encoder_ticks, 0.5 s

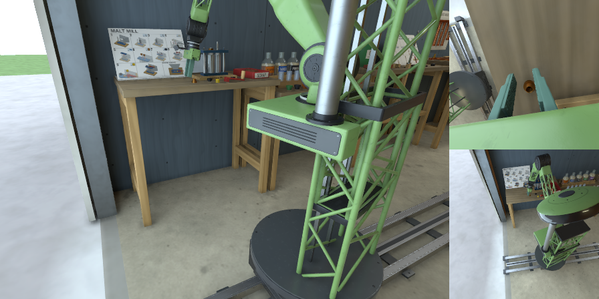R joints 1 39 111 27 30 -103, 809 42 833, 4 23 -97, 98 -21 -1, 32. Torso joints 560. Base. Camera -367 773 1018, 70 -59 -40, -64 -77 1
2059,2494,3315,2357,2388,880,32,560,0,0,2048

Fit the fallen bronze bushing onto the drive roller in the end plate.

2099,2499,3330,2525,2408,698,32,561,0,0,2048
